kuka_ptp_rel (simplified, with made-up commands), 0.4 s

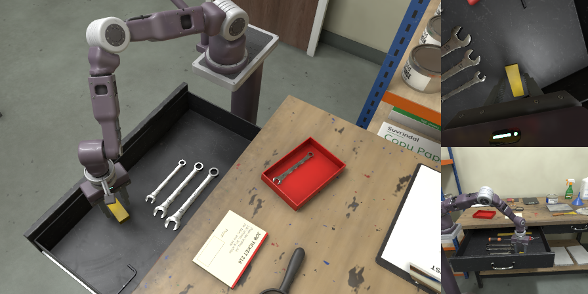R joints 20 69 33 90 -55 38 -32, 587 -44 34, 0 0 -100, 96 -29 0, 48. Camera 832 466 972, -49 -33 -80, -56 83 0

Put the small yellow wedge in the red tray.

PTP_REL {A1 -0.30, A2 1.53, A3 -0.95, A4 -0.65, A5 -0.81, A6 -1.15, A7 0.29}
